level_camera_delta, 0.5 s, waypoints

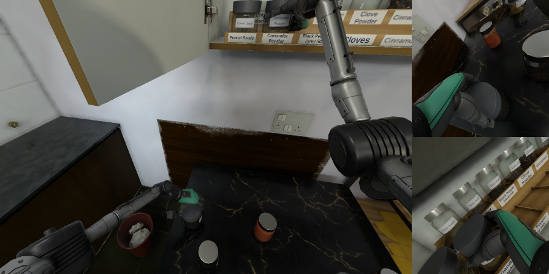R 248 -16 664, -44 26 86, 89 -3 46, 86, tips 15 -9 124, 21 91 125, 3 93 126, -14 93 122, -28 88 109. L -66 719 392, 0 100 0, -95 0 -30, 84, tips 15 5 125, 21 -94 125, 3 -95 125, -13 -90 121, -28 -89 109. Base. Head 0 36. Camera 1469, 0 59 81, 100 0 0

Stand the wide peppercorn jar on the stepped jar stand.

R500499497500500499510t500494497i500507500m500507500r500507500l500506498 L509415500500508500485t501454499i499533497m501516498r500505500l500500500 B500500500
